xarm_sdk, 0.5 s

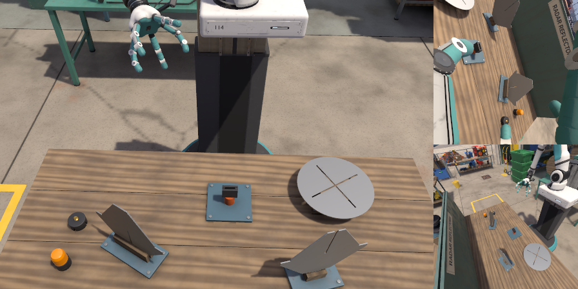R 283 -218 386, 77 42 -48, 50 -87 5, 137, tips 0 -76 147, 113 -37 129, 45 62 147, -45 62 147, -113 -37 129. Base. Camera 1166 -58 976, -67 0 -74, -1 100 1
arm.set_servo_cartesian([283.5, -217.7, 386.2, 174.4, -61.2, 34.9])
arm.set_gripper_position(734)
arm.move_thumb(0.0, -76.2, 146.9)
arm.move_index(113.0, -36.8, 129.0)
arm.move_middle(44.8, 61.8, 147.0)
arm.move_ring(-44.9, 61.8, 147.0)
arm.move_little(-113.0, -36.8, 129.0)
base.move(0.0, 0.0, 0.0)

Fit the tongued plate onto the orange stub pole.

arm.set_servo_cartesian([374.9, -134.7, 380.1, 179.9, -54.0, 46.1])
arm.set_gripper_position(550)
arm.move_thumb(0.0, -63.9, 147.0)
arm.move_index(113.0, -36.9, 129.3)
arm.move_middle(32.3, 44.6, 147.0)
arm.move_ring(-32.3, 44.6, 147.0)
arm.move_little(-113.0, -36.9, 129.3)
base.move(-0.1, 0.0, 0.0)
